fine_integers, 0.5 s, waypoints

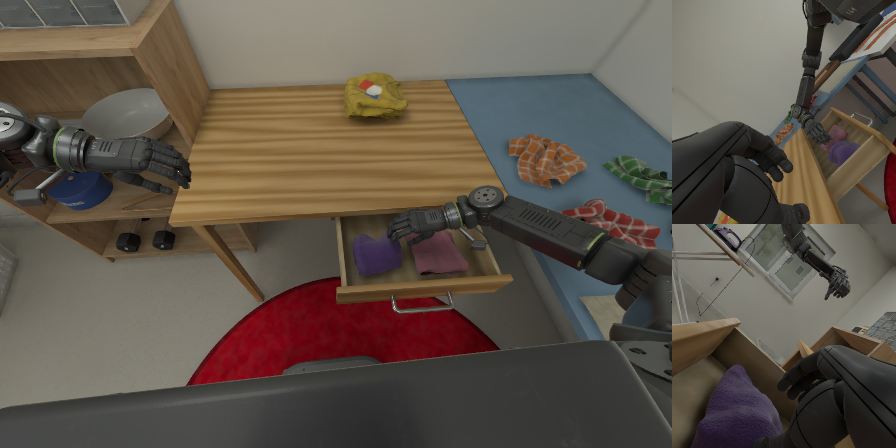R 420 -203 759, 1 46 -89, 2 89 46, 47, tips 13 9 105, 18 69 106, 3 69 105, -10 70 103, -23 71 92. L 451 245 982, 8 -43 -90, 5 90 -43, 31, tips 13 -18 104, 18 -61 105, 3 -61 105, -11 -61 102, -23 -63 91. Base. Head -6 57. Camera 122 -7 1331, 54 -5 -84, -10 -100 0
42020,-20259,75921,280,30445,7506,4717,1281,905,10479,1758,6872,10569,316,6891,10540,-1020,7027,10251,-2330,7062,9205,45126,24479,98228,414,29729,-6782,3059,1270,-1782,10443,1763,-6102,10500,320,-6099,10547,-1053,-6123,10221,-2343,-6269,9149,0,0,0,-996,9997

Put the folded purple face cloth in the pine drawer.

42494,-20914,75019,284,30076,8905,3594,1279,1404,10429,1757,6506,10512,318,6578,10442,-1021,6659,10252,-2330,6913,9173,45125,24503,98220,413,29732,-6797,3041,1257,-1795,10442,1766,-6095,10502,317,-6092,10550,-1049,-6066,10215,-2338,-6274,9146,-16,0,0,-1004,9977
